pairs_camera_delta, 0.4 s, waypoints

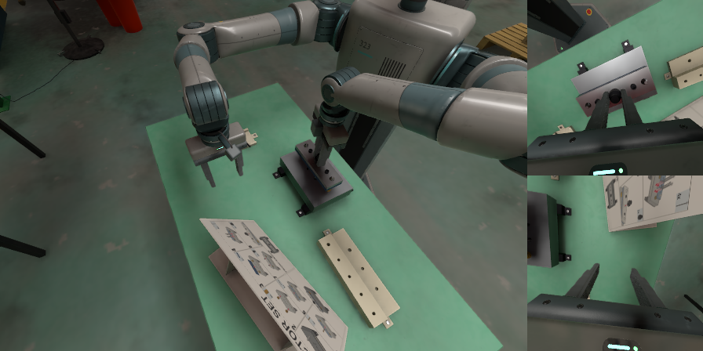R -106 2 660, 1 54 84, -90 38 -23, 72. L 174 -55 732, 1 54 84, 19 83 -53, 26. Base. Camera 741, -1 -54 -84

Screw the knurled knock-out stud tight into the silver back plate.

R: position x=+0 y=+0 z=+0 | L: position x=-2 y=+0 z=+0 rotation rx=+1.3 ry=+31.8 rz=+51.0 grip=-25 | base forward=+0 left=+0 turn_left=+0.0
